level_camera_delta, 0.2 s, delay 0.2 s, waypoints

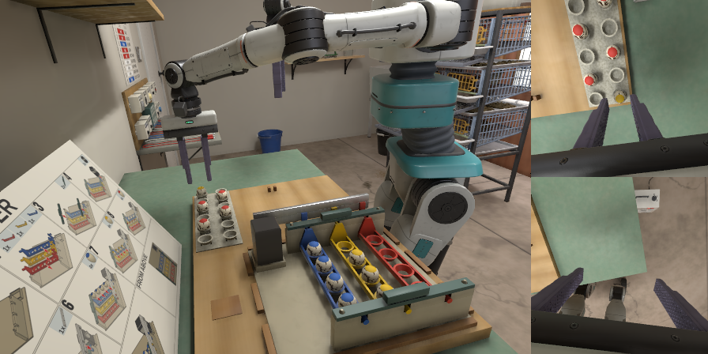R 39 150 1087, 0 100 0, 13 0 99, 128. L -197 309 755, 0 100 0, -98 0 -22, 39. Base. Camera 396, -3 39 92, 100 7 0

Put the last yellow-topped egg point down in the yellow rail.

R501500501 L500530500500501500500 B500500500
